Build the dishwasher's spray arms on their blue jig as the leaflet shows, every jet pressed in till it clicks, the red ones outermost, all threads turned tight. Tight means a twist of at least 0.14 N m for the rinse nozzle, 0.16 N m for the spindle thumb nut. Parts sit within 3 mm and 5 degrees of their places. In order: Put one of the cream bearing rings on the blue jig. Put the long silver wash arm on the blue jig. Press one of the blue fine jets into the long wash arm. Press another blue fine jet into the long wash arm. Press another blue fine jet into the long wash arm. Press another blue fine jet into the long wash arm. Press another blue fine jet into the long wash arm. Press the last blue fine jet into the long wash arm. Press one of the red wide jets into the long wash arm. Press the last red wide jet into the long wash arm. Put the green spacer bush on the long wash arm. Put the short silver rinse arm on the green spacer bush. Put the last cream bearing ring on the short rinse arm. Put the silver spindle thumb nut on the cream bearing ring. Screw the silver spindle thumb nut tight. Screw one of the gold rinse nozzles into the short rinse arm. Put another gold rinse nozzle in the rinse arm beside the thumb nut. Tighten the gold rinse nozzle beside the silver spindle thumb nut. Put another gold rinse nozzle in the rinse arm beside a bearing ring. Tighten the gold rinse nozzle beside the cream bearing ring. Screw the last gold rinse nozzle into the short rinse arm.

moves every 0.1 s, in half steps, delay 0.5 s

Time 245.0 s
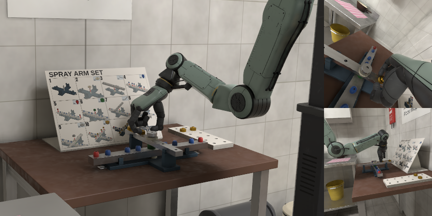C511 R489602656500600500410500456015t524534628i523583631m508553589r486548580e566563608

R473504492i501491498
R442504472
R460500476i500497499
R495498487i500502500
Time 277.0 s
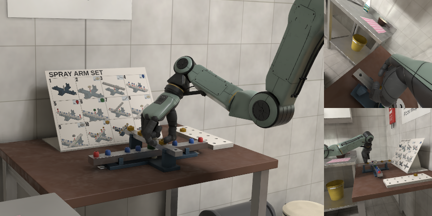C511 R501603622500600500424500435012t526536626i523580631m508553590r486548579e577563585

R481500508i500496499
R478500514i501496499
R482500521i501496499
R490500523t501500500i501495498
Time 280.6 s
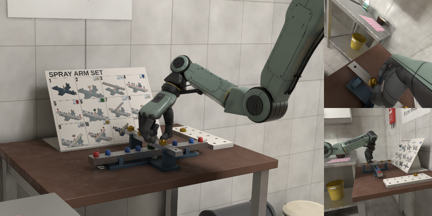C511 R499603629500600500424500435015t518531630i524578630m508553590r486548579e574561590

R510506481t511507496
R517508498t510508495
R505504518
R493502526t497499501
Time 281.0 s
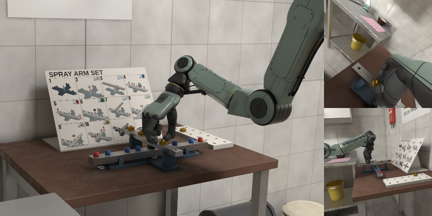C511 R501602627500600501424500435018t517530630i523580630m508553590r486548579e576562587

R492502520t495497503
R496500509t494496503
Rt496498501
hold
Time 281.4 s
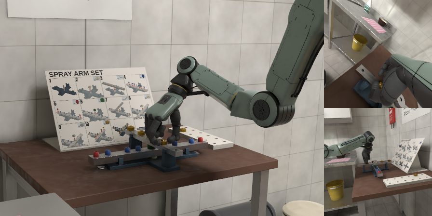C511 R504603625500600500425500434012t528536626i523580630m508553590r486548579e578563586

hold
hold
Rt501500500
hold
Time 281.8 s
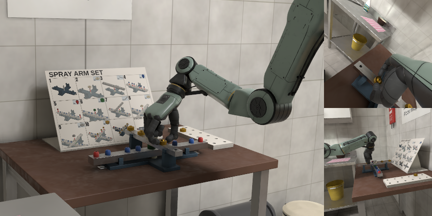C511 R502603629500600500424500435015t523533629i523580630m508553590r486548579e576562588

R500500500
hold
hold
Rt499504500i500497500
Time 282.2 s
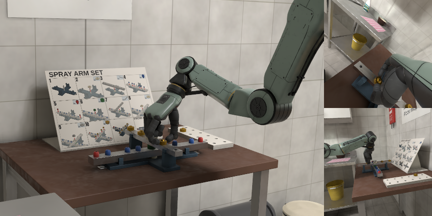C511 R503603629500600500424500435015t522532629i523580630m508553590r486548579e576562588

Rt500505500i501495500
hold
R500500500500502500500t500498500i500495500
Rt500501499i500497499
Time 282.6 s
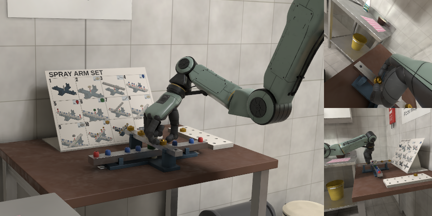C511 R503603629500600500424500435015t523532629i523580630m508553590r486548579e576562588

R502500499500502500500t501509496i502491496m500500497r500501497
R502500499500506500500t502517493i503486492m500499496r500500496
R500500500500510500500t502518492i503484491
R500500500500518500500t502519492i503482491m500500496r500500497
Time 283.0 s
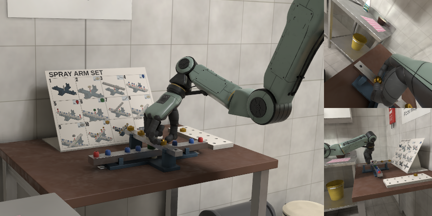C511 R503603629500600500424500435010t522535629i524576631m508553590r486548579e576562588

R500500500500528500500m500500496r500500497
R501500502500542500500m500500496r500500497
R501500502500552500500m500500496r500501497
R502502504502554499500t505518491m500500496r500501497
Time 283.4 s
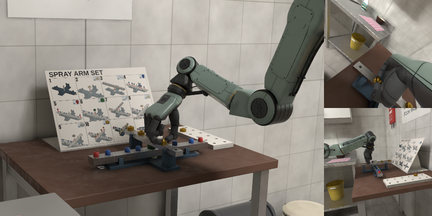C511 R503603629500600500422500438008t522536628i524574630m508552587r486549576e577562588

R502502504502554499500
R502502504502556499500t507518491m500501497r500501497
R502502504503556501500
R503502501501544502500
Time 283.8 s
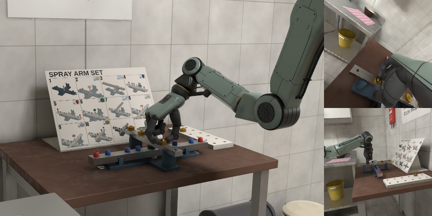C511 R503603629500600499409500459008t519537629i525574631m508552582r486549573e581564583

R502500499500528500500m500501499r500502499
R502500499500514500500
hold
hold
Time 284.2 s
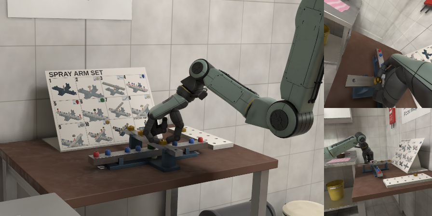C511 R503603629500600500400500499008t518537628i525574631m508553577r486550569e588567574

Rt508518492
hold
hold
R502502499500520500500
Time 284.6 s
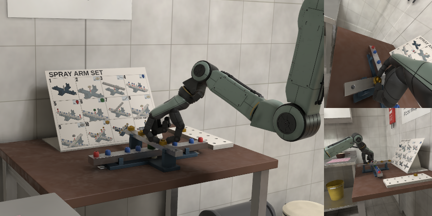C511 R503603630500600500402500517008t518537628i525574631m508554576r486552568e591568569

R502502499500534500500t509518492
R501500497502524499500
hold
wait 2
Rt510518491
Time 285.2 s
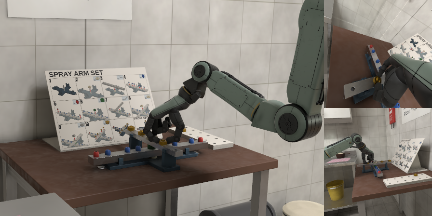C511 R503603630500600500403500526008t518537628i525574631m508554576r486552568e592568568

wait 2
Rt506510496i501491496
Rt499500500i500499500
R500502496t500499500i500501500
Rt500499500
Rt501498500i500501500
hold
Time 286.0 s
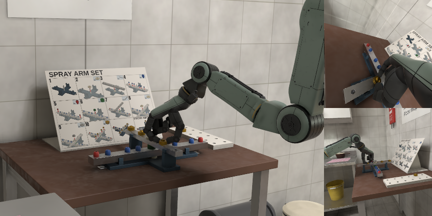C511 R503603630500600501405500532008t518537629i525574631m508554576r486552568e593569567

Rt501494502i500505500m500500501r500500501
Rt503494500i499506499m500499506r500498505
Rt503496500i498505499m500498509r500499506
Rt503501499i499501499m500498509r500499506
Ri499500500m500500507r500499506
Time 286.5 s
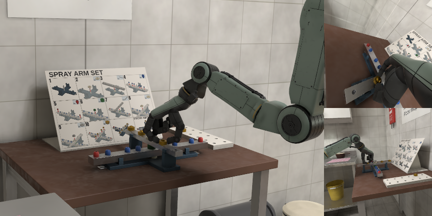C511 R503603629500600500405500533010t518536629i525576631m508554576r486552568e593569567

Ri500499500r500498505
R500486500r500498504
R500464500
R504458520500506500500m500500501
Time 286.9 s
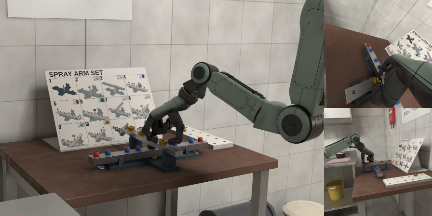C511 R503603629500600501405500533019t520530629i524582630m508553582r486551572e593569566

R512468557498514501500
R519482587497518499500
R523496603499520498500
R525502607502524499500
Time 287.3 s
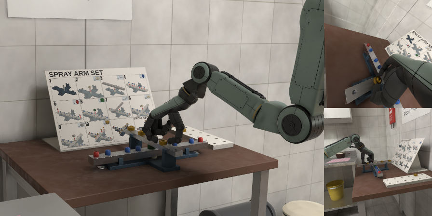C511 R503602629500600501406500533016t522532629i523581630m508553589r486549578e593569567

R525504607502524499500
R524504605502524499500
R523504608502524499500
R524506610502524499500
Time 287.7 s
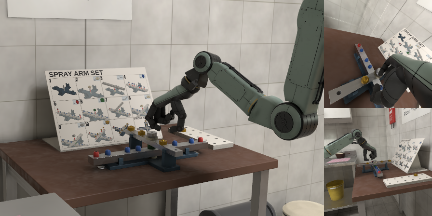C511 R506595640500600500409500541016t522532629i523581630m508553590r486548579e589568572

R524504610503524501500
R525504607503524501500
R525504607502524499500
R522504606502524499500
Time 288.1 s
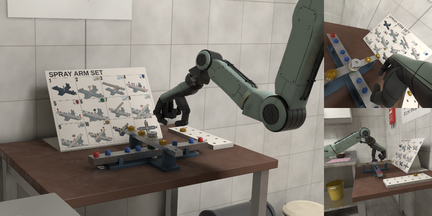C511 R511596664500600499417500556016t522532629i523581630m508553590r486548579e584565584

R523504608504524500500
R523504608504524500500
R523504608503524501500
R522506602503522501500
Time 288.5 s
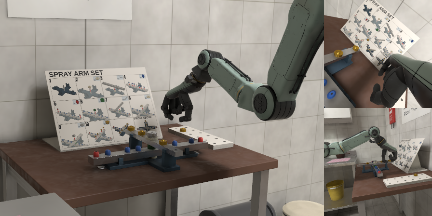C511 R516597688500600499429501570016t522532629i523581630m508553590r486548579e581560597

R520510589504520498500
R516516573504516498500
R507528539503510501500
R501534511
